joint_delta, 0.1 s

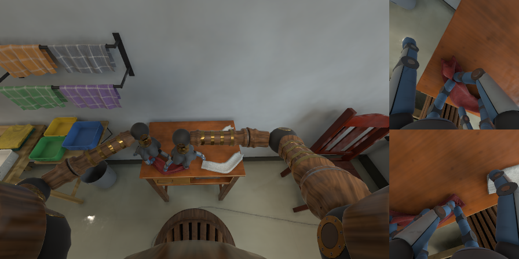R joints 25 55 -106 110 52 -89 -107, 453 52 24, 0 0 -100, -96 -29 0, 0, tips 0 -10 183, 115 0 177, 0 9 183, -115 0 177. L joints 72 52 -112 118 -133 91 42, 495 242 17, 1 0 -100, 98 -19 0, 1, tips 0 11 175, 122 0 175, 0 -9 173, -116 0 177. Torso joints 406. Base. Head 0 55. Camera 101 -7 861, 58 0 -81, 0 -100 0

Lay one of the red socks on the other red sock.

Rt500496497i516500492m500503495r485500492 L500500500499500499500513t500512502i512500492m500488502r485500492 B500500500
